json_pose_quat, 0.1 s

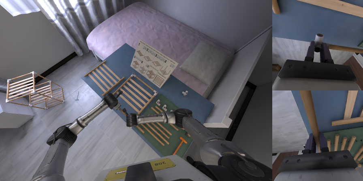R 252 14 73, 0 0 -100, 61 -79 0, 14. L 406 131 92, -2 -1 -100, -78 -62 2, 20. Base. Camera 215 -10 875, 36 -6 -93, -17 -98 0
{"right": {"position": [0.252, 0.014, 0.073], "rotation": [0.001, -0.946, -0.323, -0.001], "gripper": 0.014}, "left": {"position": [0.406, 0.131, 0.092], "rotation": [0.009, 0.901, -0.434, -0.007], "gripper": 0.020}, "base": [0.000, 0.000, 0.000]}

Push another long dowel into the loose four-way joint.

{"right": {"position": [0.255, 0.017, 0.073], "rotation": [0.004, -0.945, -0.328, -0.004], "gripper": 0.000}, "left": {"position": [0.400, 0.129, 0.092], "rotation": [0.014, 0.901, -0.434, -0.010], "gripper": 0.000}}
